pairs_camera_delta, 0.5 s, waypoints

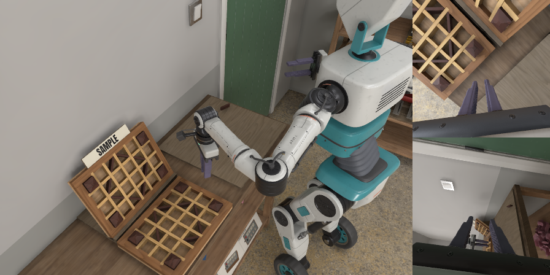R 370 -305 1610, -97 17 -18, 0 73 69, 45. L -1 126 1321, 0 73 68, -34 -64 69, 19. Base. Camera 1070, 0 -73 -68

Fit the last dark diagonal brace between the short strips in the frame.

R: position x=+0 y=+0 z=+0 | L: position x=+39 y=-135 z=+143 rotation rx=+0.5 ry=-4.5 rz=-4.2 | base forward=+0 left=+0 turn_left=+0.0
